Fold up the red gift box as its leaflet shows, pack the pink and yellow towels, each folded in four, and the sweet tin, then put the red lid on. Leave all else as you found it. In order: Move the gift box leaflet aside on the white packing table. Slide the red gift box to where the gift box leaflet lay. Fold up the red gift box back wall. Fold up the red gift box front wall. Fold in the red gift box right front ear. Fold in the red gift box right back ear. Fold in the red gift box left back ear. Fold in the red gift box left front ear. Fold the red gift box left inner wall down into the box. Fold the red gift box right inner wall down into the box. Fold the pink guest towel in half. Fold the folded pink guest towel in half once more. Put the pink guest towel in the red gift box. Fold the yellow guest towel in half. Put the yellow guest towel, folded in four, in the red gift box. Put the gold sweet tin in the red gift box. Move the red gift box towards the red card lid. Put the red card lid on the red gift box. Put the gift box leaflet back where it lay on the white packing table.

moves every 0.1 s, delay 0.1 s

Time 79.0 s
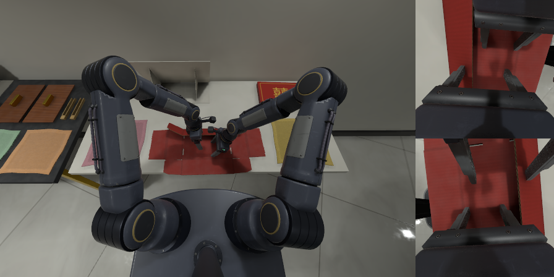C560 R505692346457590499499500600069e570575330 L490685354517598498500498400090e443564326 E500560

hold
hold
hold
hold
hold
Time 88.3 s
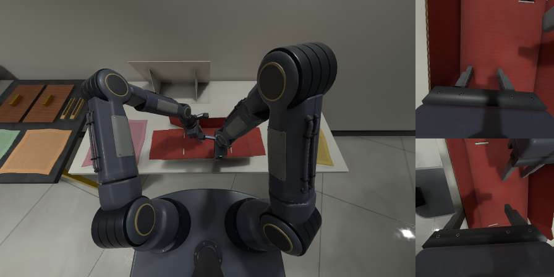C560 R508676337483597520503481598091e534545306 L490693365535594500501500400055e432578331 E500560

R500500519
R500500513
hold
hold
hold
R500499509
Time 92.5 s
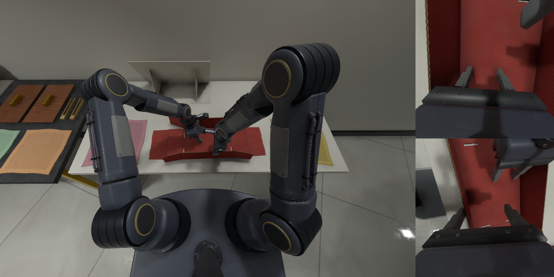C560 R507675342483596521503480598090e537547308 L490693364535594500501500400055e432577331 E500560

R501499481
hold
hold
hold
hold
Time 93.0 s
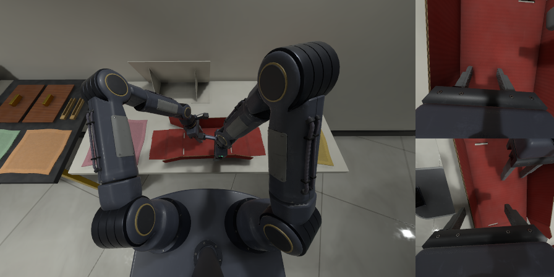C560 R508675336483596521503480598090e534545305 L490693364535594500501500400055e432578331 E500560

hold
R499500499
hold
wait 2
R501489497
R502480494500500500460
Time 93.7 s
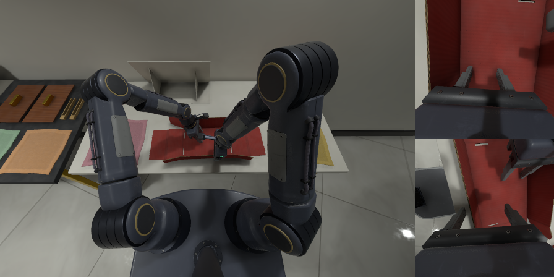C560 R507675336483596520503480598090e534545305 L490693364535594500501500400055e432577331 E500560

R509482486497499500460
R518492479492499499460
R523497475490499498460
R523497474490498498460e526496497
R523497474491498498460
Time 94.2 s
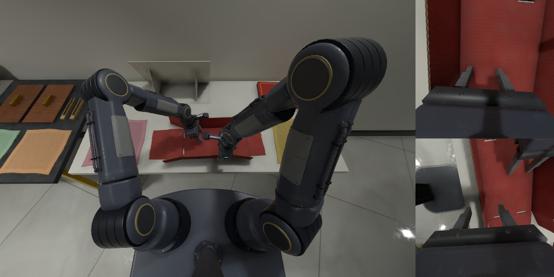C560 R513669329484598512502488599055e546540300 L490693364535594500501500400055e432578331 E500560

R524498476491499499460
R526506484494499499469
R529515493
R530521497
R531522498
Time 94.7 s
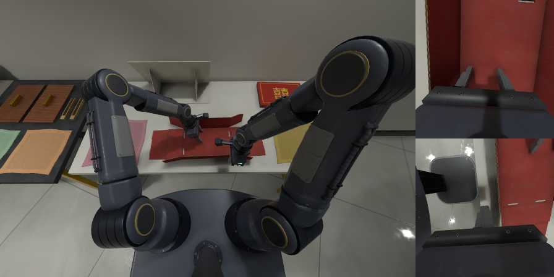C560 R526671320486599500499500600000e556540301 L490693365535594500501500400055e432578331 E500560

R530521498
R528521499
R518523499
R508525500
R501527500
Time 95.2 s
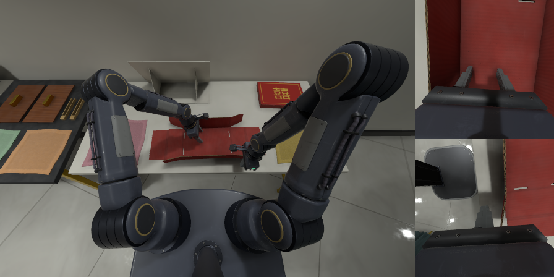C560 R540683319486599500499500600000e563548310 L490693364534594500501500400055e431578331 E500560

R500525499
R500516499
R500506500
hold
hold
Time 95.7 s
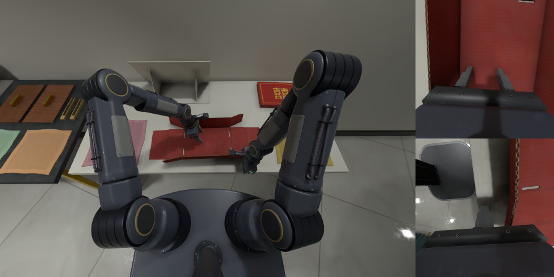C560 R540692319486599500499500600000e559557320 L490693364535594500501500400055e432578331 E500560

R507499504
R514499510
R517499514
R515500517
R512500520
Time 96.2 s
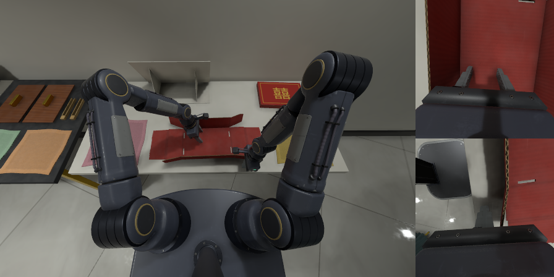C560 R544692322486599500499500600000e565557319 L490693364535594500501500400055e431578331 E500560

R509500523
R505499526
R501499529
R494500529
R488500528
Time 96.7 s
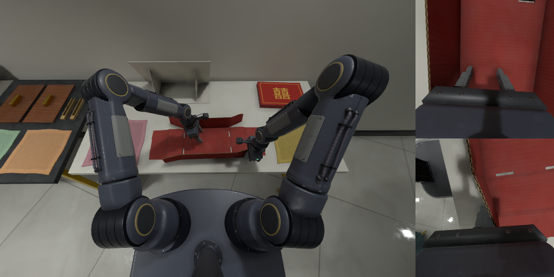C560 R548692335486599500499500600000e573559318 L490693364535594500501500400055e431578331 E500560

R482500526
R478499523
R473500517
R470499513
R471500506
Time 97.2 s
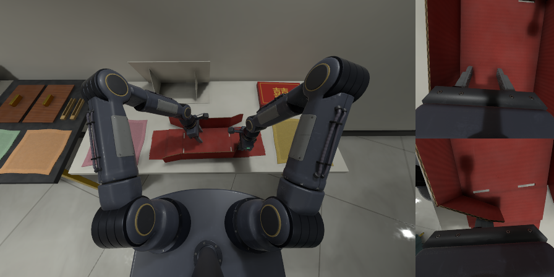C560 R539692347486599500499500600000e567563323 L490693364534594500501500400055e431578331 E500560

R473500501
R474500495
R477499493
R480500490
R483500489
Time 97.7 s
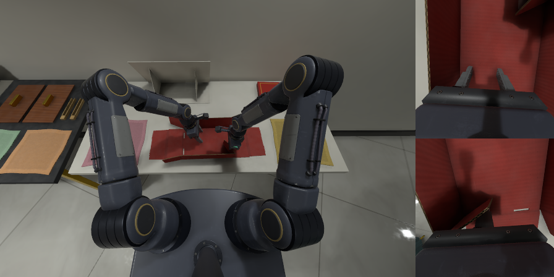C560 R525692348486599500499500600000e556563325 L490693364535594500501500400055e432578331 E500560

R487500489
R491499490
R495499493
R498499497
hold
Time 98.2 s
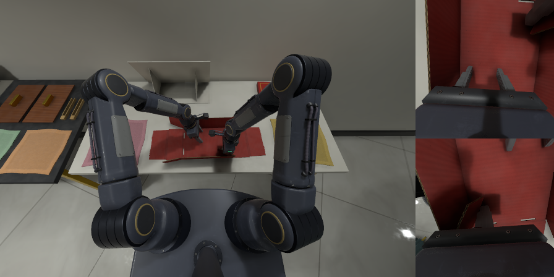C560 R519692343486599500499500600000e550561324 L490693364535594500501500400055e432578331 E500560

hold
R505500505
R511500510
R517500513
R520500511
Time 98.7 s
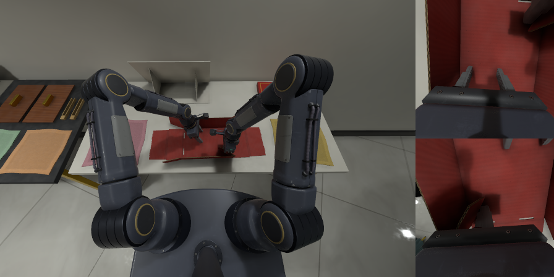C560 R521692345486599500499500600000e552562324 L490693364535594500501500400055e432578331 E500560

R523500508
R526499505
R528499501
R529500496e520499495
R531500488e520497492
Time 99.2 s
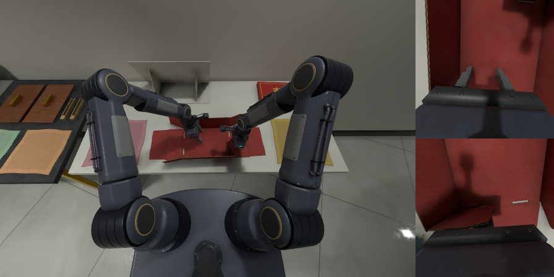C560 R533692349486599500499500600000e563563324 L490693364535594500501500400055e432578331 E500560

R531500483e521496490
R521500486e515497493
Re505499498
hold
hold
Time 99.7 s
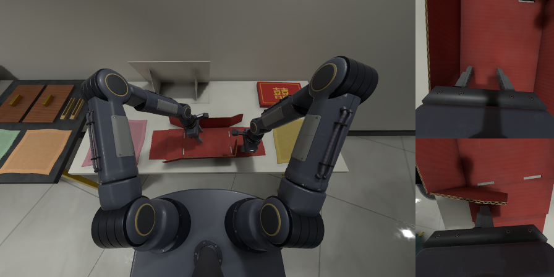C560 R544692344486599500499500600000e571561321 L490693364534594500501500400055e431578331 E500560

hold
R507499518
R515499536
R519499547
R518500546
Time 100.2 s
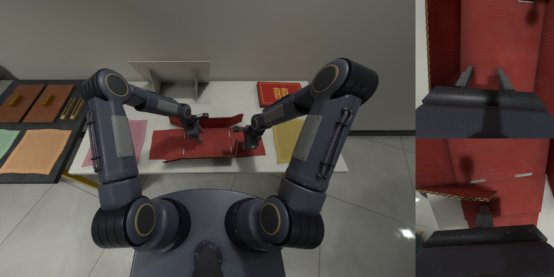C560 R548692353486599500499500600000e576566322 L490693364535594500501500400055e432577331 E500560

R518499546
R518499545
R518499545
R516500545
R508500541
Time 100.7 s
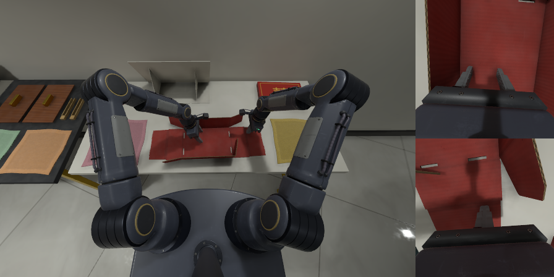C560 R556692374486599500499500600000e580574326 L490693364535594500501500400055e431577331 E500560

R500500538
R495499536
R493499535
R481499532
R468500525
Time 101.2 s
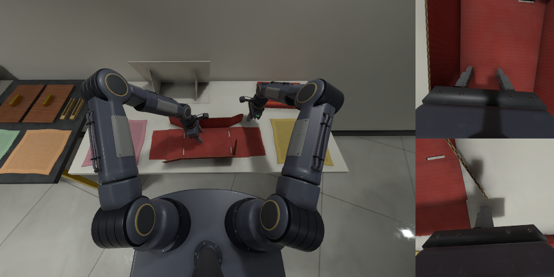C560 R557692394486599500499500600000e576587332 L490693364534594500501500400055e431577331 E500560

R464500510
R467500497
R471500489
R474500488
R490500488
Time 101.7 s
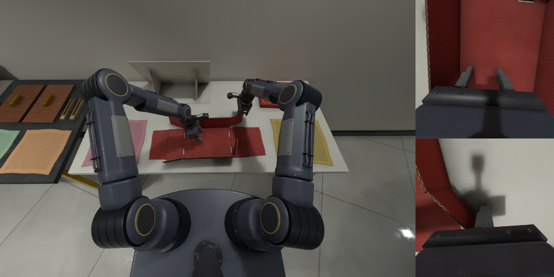C560 R541692398486599500499500600000e566590336 L490693364535594500501500400055e432577331 E500560

R508500488
R518500486
R516499484
R514499480
R512499477
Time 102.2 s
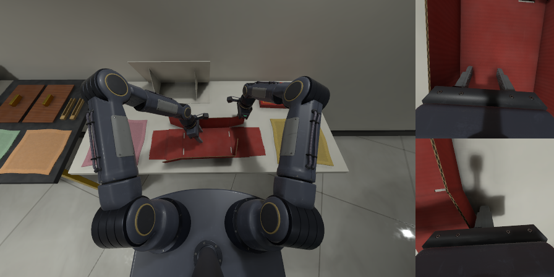C560 R542692392486599500499500600000e569584334 L490693364535594500501500400055e431577331 E500560

R508500473
R503500470
R497500469
R491499470
R485499473
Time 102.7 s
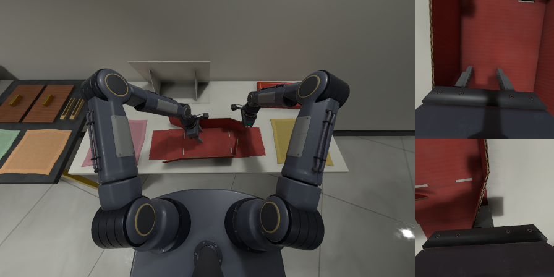C560 R546692378486599500499500600000e573576329 L490693364535594500501500400055e431577331 E500560

R480500475
R475500479
R471500484
R471499491
R473500495
